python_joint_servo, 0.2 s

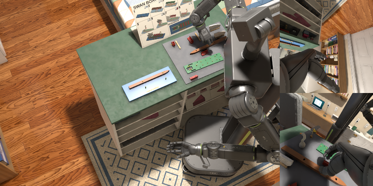R joints -3 84 -55 91 111 -64 -129, 142 -460 87, -21 -12 -97, -52 85 0, 30, tips 12 18 104, 20 61 105, 5 60 106, -9 34 56, -18 33 50. L joints -51 24 9 124 -104 -7 -11, 341 344 223, 88 38 28, -46 52 72, 81, tips 13 10 103, 18 -89 104, 3 -90 105, -11 -90 102, -24 -88 86. Torso joints 914. Base. Camera 423 824 1866, 6 -44 -90, -100 -8 -3
right.servo_j([-0.055, 1.469, -0.954, 1.587, 1.938, -1.120, -2.259])
right.gripper.move(0.030)
right.move_thumb(0.012, 0.018, 0.104)
right.move_index(0.020, 0.061, 0.105)
right.move_middle(0.005, 0.060, 0.106)
right.move_ring(-0.009, 0.034, 0.056)
right.move_little(-0.018, 0.033, 0.050)
left.servo_j([-0.884, 0.417, 0.152, 2.156, -1.818, -0.126, -0.193])
left.gripper.move(0.081)
left.move_thumb(0.013, 0.010, 0.103)
left.move_index(0.018, -0.089, 0.104)
left.move_middle(0.003, -0.090, 0.105)
left.move_ring(-0.011, -0.090, 0.102)
left.move_little(-0.024, -0.088, 0.086)
torso.move(0.914)
base.move(0.000, 0.000, 0.000)

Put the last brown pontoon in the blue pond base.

right.servo_j([-0.063, 1.461, -0.962, 1.567, 1.929, -1.120, -2.266])
left.servo_j([-0.884, 0.417, 0.153, 2.155, -1.818, -0.125, -0.193])
left.move_middle(0.003, -0.089, 0.105)
